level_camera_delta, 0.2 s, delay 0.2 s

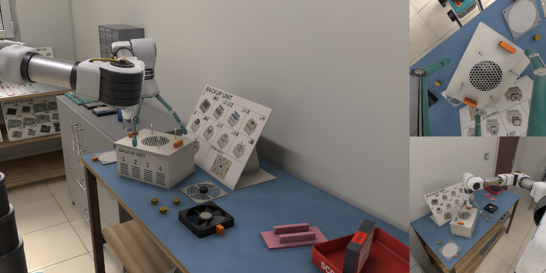R -187 483 1321, 2 100 3, 50 -4 86, 175, tips 0 -81 200, 106 61 187, -106 61 188. Base. Camera 1463, 0 35 94, 100 -1 0

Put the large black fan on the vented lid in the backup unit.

R500490500500500500500t500494500i473484512m526484512
